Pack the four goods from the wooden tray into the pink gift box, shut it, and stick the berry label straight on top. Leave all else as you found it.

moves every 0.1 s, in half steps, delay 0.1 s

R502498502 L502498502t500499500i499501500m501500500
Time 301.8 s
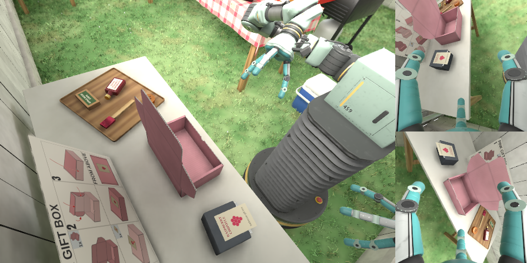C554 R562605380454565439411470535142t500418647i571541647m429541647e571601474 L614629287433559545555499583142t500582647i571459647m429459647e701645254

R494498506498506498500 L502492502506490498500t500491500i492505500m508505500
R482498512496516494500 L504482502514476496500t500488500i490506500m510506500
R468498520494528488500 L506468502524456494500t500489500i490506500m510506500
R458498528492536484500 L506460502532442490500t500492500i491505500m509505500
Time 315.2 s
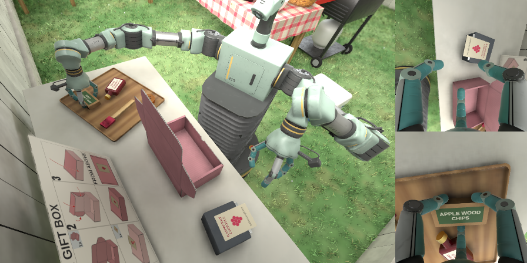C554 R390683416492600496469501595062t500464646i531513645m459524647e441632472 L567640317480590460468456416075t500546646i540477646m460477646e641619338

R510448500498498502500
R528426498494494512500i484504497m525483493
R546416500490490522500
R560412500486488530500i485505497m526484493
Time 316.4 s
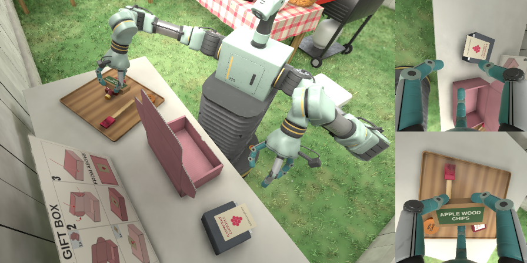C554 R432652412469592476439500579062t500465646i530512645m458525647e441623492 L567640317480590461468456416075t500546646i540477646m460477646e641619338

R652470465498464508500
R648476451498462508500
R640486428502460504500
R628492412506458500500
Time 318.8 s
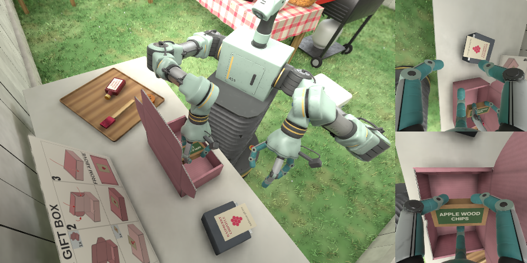C554 R513658340497597476400496494061t500464646i529512644m457524647e480616413 L567640317480590461468456416075t500546646i540477646m460477646e641619338

R492582494522498494500i486499497m525484494
R494578498514498496500e514556478
R498568502
R500560504i486500496m524483493
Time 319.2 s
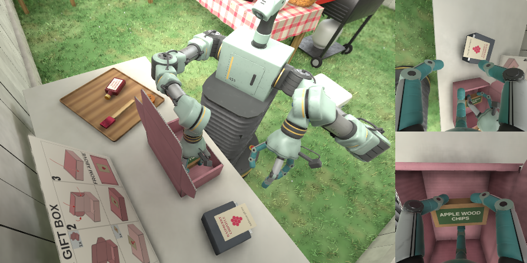C554 R512673338501600491400501492061t500465645i530511644m458524647e483623409 L567640316480590461468456416075t500546646i540477646m460477646e641619338

R498542504
R498528502t500507498i489500497m519487496
Rt500502499i497500499m507496499
Rt500499500i501500500m500501500
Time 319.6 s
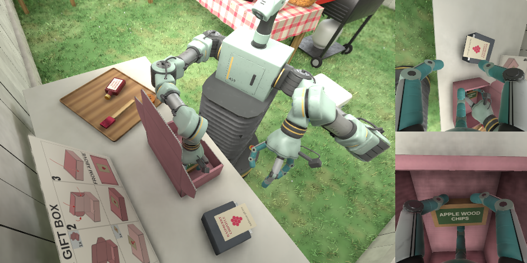C554 R511683338502600492400501492061t500464645i529511644m457524647e482630408 L567640317480590461468456416075t500546646i540477646m460477646e641619338

Rt500498500i502501500m499502500
Rt500497500i503502500m498502500
Rt500496500i504503500m498502500
R500498504t500484500i516513501m490506500
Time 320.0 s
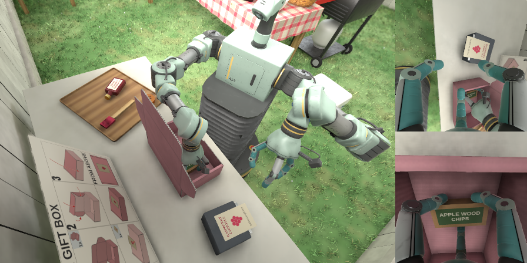C554 R511683338502600492400501492067t500461645i532512644m454526646e482630408 L567640317480590461468456416075t500546646i540477646m460477646e641619338

R500498504t500485501i515513502m489506500
Ri512511502m488507500
Ri505506501
Rm494504499
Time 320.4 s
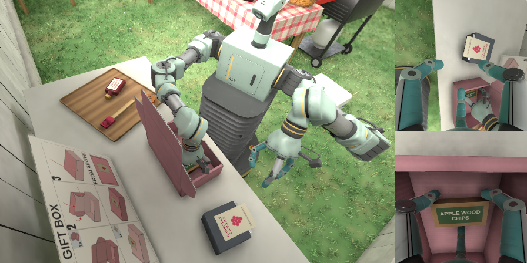C554 R511683338502600492400501492097t500446646i546525647m445532647e482630408 L567640317480590461468456416075t500546646i540477646m460477646e641619338

hold
Rm497502499
Rm499500500
hold
Rm501499500
Rm502499500
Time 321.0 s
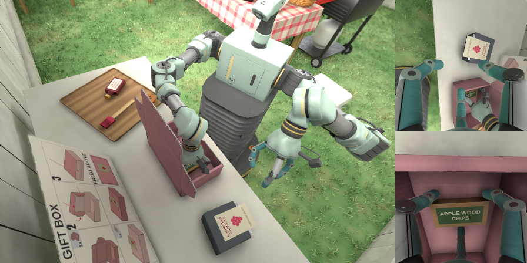C554 R511683338502600492400501492101t500446646i547526647m442534646e482630408 L567640317480590461468456416075t500546646i540477646m460477646e641619338

Rm503498501
Rm503498501
R500486502m504498501
R500456502m504497501
R504416504494500502500m503498500
R508378510480500504500m503498500
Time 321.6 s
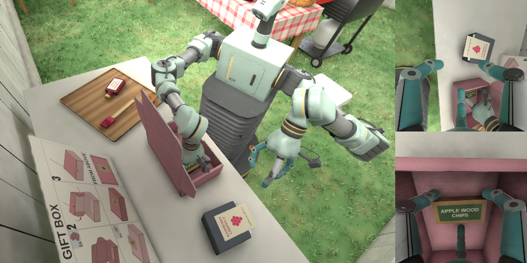C554 R511679338502600491400501492098t500446646i547526647m445531647e483629408 L567640316480590461468456416075t500546646i540477646m460477646e641619338

R506364528468504508500t500499500m504498500
R486372556462512510500m504498500e436446562
R462400586468522508500t500499500i501501500m504498500
R438440610478530504500t500501500i498499500
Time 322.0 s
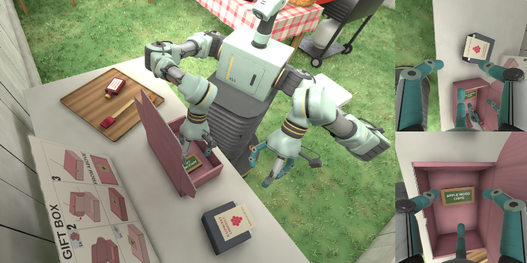C554 R511656344495596473400494497095t500445646i547527647m449529647e477616415 L567640317480590461468456416075t500546646i540477646m460477646e641619338

R424470622488534502500i497499500m502499500
R418486630494536500500t500501500i499500500
R416488630494536500500t500498500i502502500m499500500e424504608
R416488630494536500500t500497500i504503500e432506612
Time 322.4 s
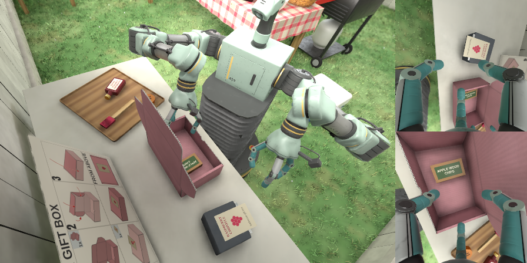C554 R497650365488593465402494518092t500446646i545526647m451528647e460613433 L567640317480590461468456416075t500546646i540477646m460477646e641619338

R416488630494536502500t500496500i505503500m498501500e440506616
R414490630496536500500
R412492628494536500500t500497500i503501500
R408496624494538500500m499501500
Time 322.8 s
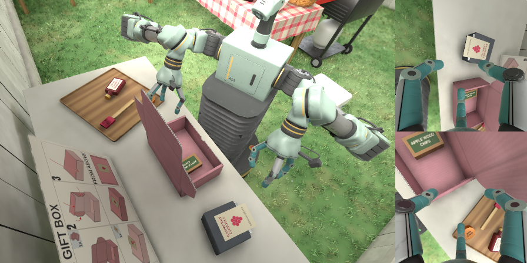C554 R481648389479591465409495540100t500442647i550529647m450529647e448614456 L567640317480590461468456416075t500546646i540477646m460477646e641619338

R404502620494540500500t500499500
R400508614498544498500
R396512610500546494500
R392516604502550492500
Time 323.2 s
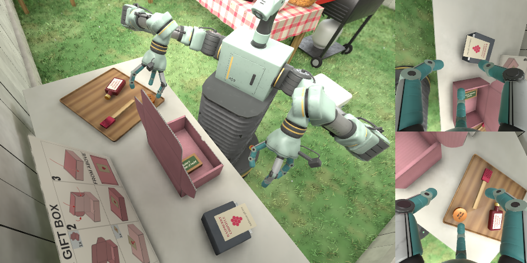C554 R463649411471590468422497563102t500441647i551529647m449529647e442617482 L567640317480590461468456416075t500546646i540477646m460477646e641619338

R388520600502550490500
R388526596502550490500
R386530594502552492500
R388532590502554492500
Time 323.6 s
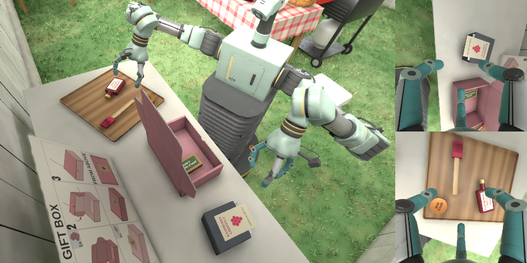C554 R442653429469592478445502584102t500441647i551529647m449529647e443624503 L567640317480590461468456416075t500546646i540477646m460477646e641619338

R398534580504550488500
R426542558508534482500
R456542534508518480500
R482526514506506486500
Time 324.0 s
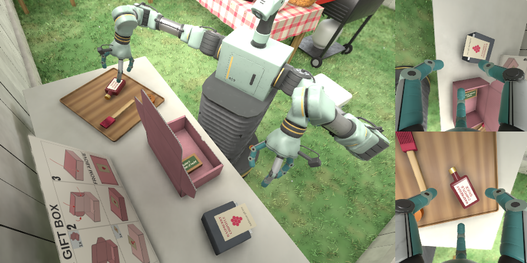C554 R425661443473596489471502596102t500441647i551529647m449529647e445630514 L567640317480590460468456416075t500546646i540477646m460477646e641619338

R496508504
hold
hold
hold
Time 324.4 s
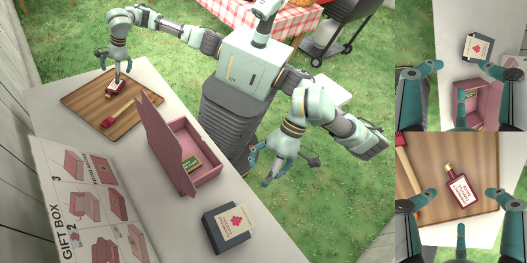C554 R423664444477597491472502596102t500441647i551529647m449529647e445631515 L567640317480590460468456416075t500546646i540477646m460477646e641619338

hold
R502496500
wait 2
R498514498502500494500
R492534494506500488500
R488556492508500482500
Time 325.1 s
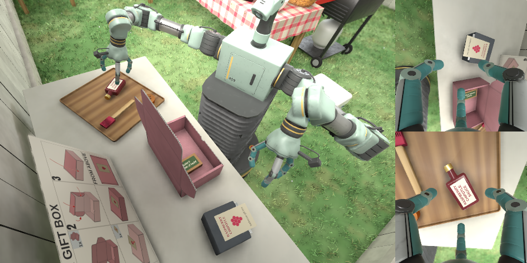C554 R423666444480598493472502596102t500441647i551529647m449529647e444631514 L567640317480590460468456416075t500546646i540477646m460477646e641619338

R486564492508500480500
R492562496504500484500
R496552500
R500538502
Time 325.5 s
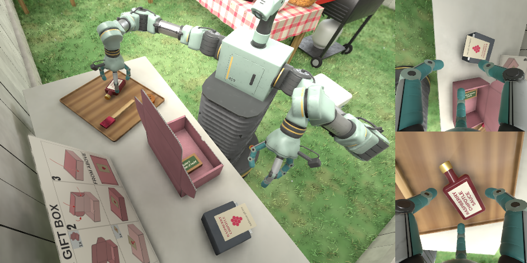C554 R421678442491599496472501596102t500441647i551529647m449529647e444634512 L567640317480590461468456416075t500546646i540477646m460477646e641619338

R502528502
R504514500
hold
R502498500
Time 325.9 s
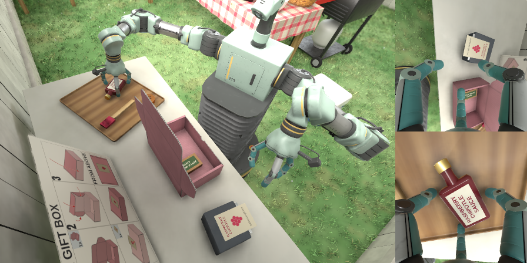C554 R421682442490599496472501596102t500441647i551529647m449529647e444635512 L567640317480590460468456416075t500546646i540477646m460477646e641619338

Rt500505500i497499500m503498500
Rt500513500i490495500m510494500
hold
Rt500497500i490494500m510494500
Ri501500500m510494500
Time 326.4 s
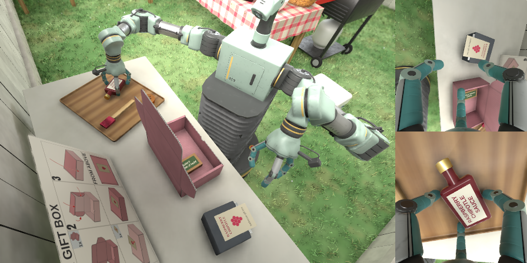C554 R421682442490599496472501596086t500450647i545526647m455525647e444636512 L567640317480590460468456416075t500546646i540477646m460477646e641619338

Rm511495500
Rt500501500i496499499m504500499
Rt500510500i487493499m509497498
Rt500516499i478488497m515493496
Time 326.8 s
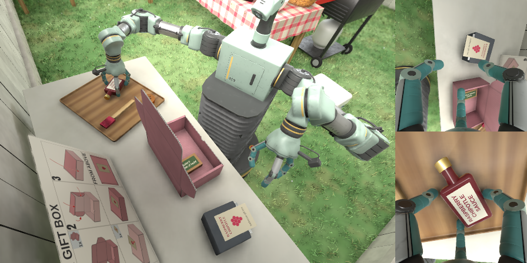C554 R421682442490599496472501596087t500443647i547526647m462521647e444636512 L567640317480590460468456416075t500546646i540477646m460477646e641619338

Rt500516498i477488496m519491495
Rm518492496
Rm517495496
Rt500508499i477488496m515498497
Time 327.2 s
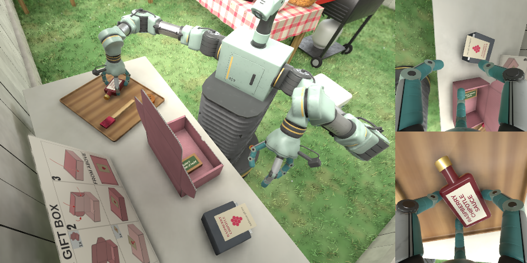C554 R421682442490599496472501596075t500453646i545525647m463515646e444636512 L567640317480590460468456416075t500546646i540477646m460477646e641619338

Rm515499497
hold
Ri478488496m516500497
R502492502
R502474500
R506450500500502502500m516500497
R516418500492514512500m516501497
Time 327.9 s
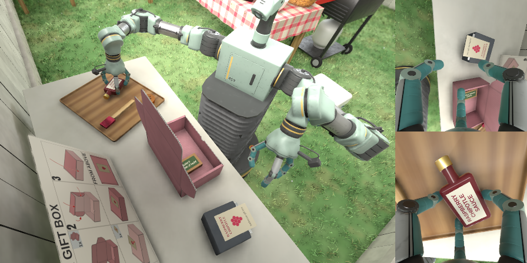C554 R421680443490599496473501596075t500454646i545525647m464515646e444635512 L567640317480590460468456416075t500546646i540477646m460477646e641619338

R532398500484530524500i479487496
R554390498478544526500
R576396496478552520500m516501497
R598408492478556506500i478488496
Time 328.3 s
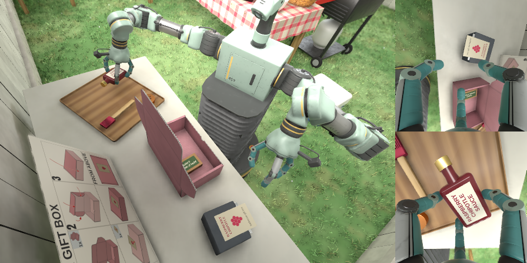C554 R427663442476597489491509599075t500454646i546524647m464516646e444632514 L567640317480590460468456416075t500546646i540477646m460477646e641619338

R612420488478558496500i477489496m514497497
R624432476480560488500e492452450
R626444460480558486500e492444430
R624460438484546486500i478488496m515498497e490448402
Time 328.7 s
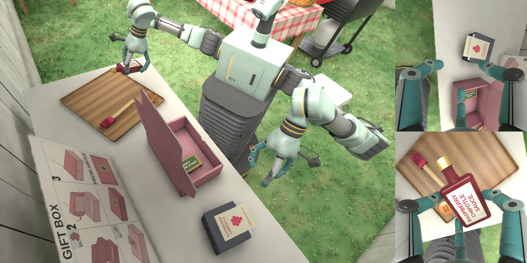C554 R447649439474595485528522593075t500454646i545525647m464515646e444625509 L567640317481590460468456416075t500546646i540477646m460477646e641619338

R616476416488530486500e490462378
R604492396492512486500i478487496
R592502386494500488500
R582510378494494490500m516499497
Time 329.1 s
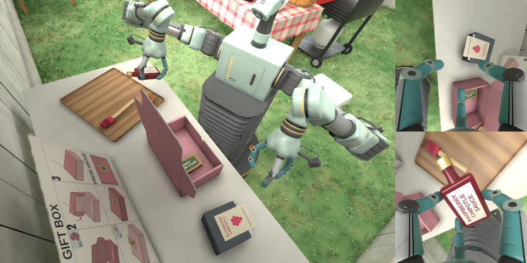C554 R467645423478596482546526585074t500454646i545525647m464515646e442617489 L567640317480590460468456416075t500546646i540477646m460477646e641619338

R578514376494492492500i478487496
R574516374494492492500
R572516376494494492500
R572518376494494492500
